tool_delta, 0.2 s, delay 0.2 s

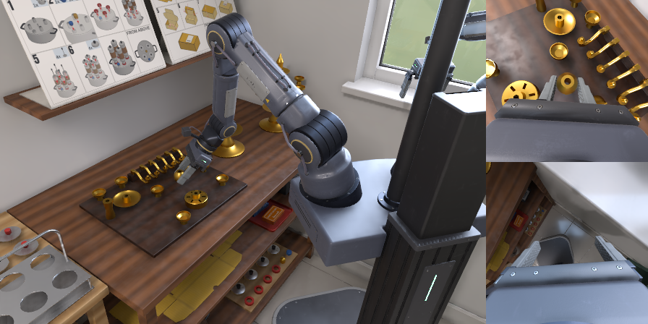R 592 494 1199, -2 97 26, 100 0 8, 110. L -183 741 1053, -61 77 -19, -30 0 95, 40. Base. Camera 799, 2 54 84, 100 -3 0

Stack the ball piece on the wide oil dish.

R500500501500500500500 L514551405500500500490 B500500500
